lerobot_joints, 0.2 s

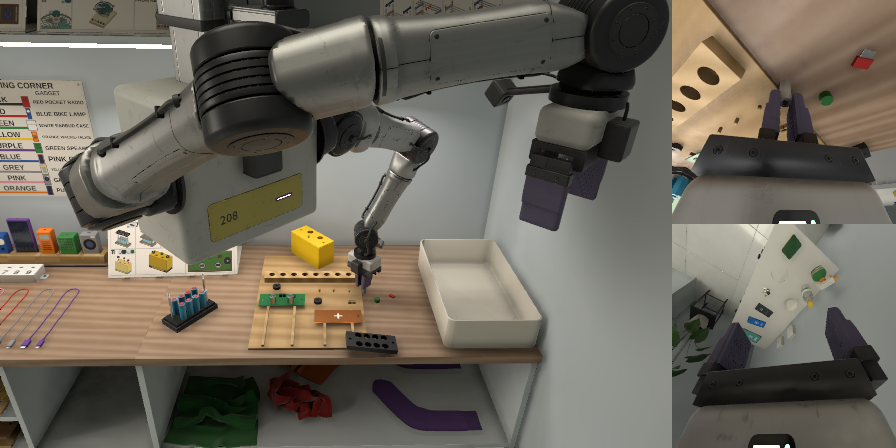R joints 122 0 -104 54 -56 98 -128, 579 31 723, 0 0 -100, 0 100 0, 94. L joints -15 75 -92 92 -48 -24 47, -93 527 44, 0 0 -100, 100 2 0, 12. Torso joints 585. Base. Camera 735 -486 944, -60 64 -47, 72 69 2
{"right_j1.pos": 121.7, "right_j2.pos": 0.4, "right_j3.pos": -104.2, "right_j4.pos": 54.4, "right_j5.pos": -56.5, "right_j6.pos": 98.0, "right_j7.pos": -127.5, "right_grip.pos": 100, "left_j1.pos": -15.3, "left_j2.pos": 75.2, "left_j3.pos": -92.4, "left_j4.pos": 91.6, "left_j5.pos": -47.8, "left_j6.pos": -23.9, "left_j7.pos": 46.7, "left_grip.pos": 13, "t1.pos": 585.4, "forward.pos": 0.0, "left.pos": 0.0, "turn_left.pos": 0.0}

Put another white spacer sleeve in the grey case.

{"right_j1.pos": 121.7, "right_j2.pos": 0.3, "right_j3.pos": -104.1, "right_j4.pos": 54.4, "right_j5.pos": -56.5, "right_j6.pos": 97.9, "right_j7.pos": -127.5, "right_grip.pos": 100, "left_j1.pos": -15.7, "left_j2.pos": 77.1, "left_j3.pos": -92.5, "left_j4.pos": 94.2, "left_j5.pos": -47.5, "left_j6.pos": -24.8, "left_j7.pos": 46.2, "left_grip.pos": 0, "t1.pos": 585.5, "forward.pos": -0.1, "left.pos": -0.2, "turn_left.pos": 0.0}
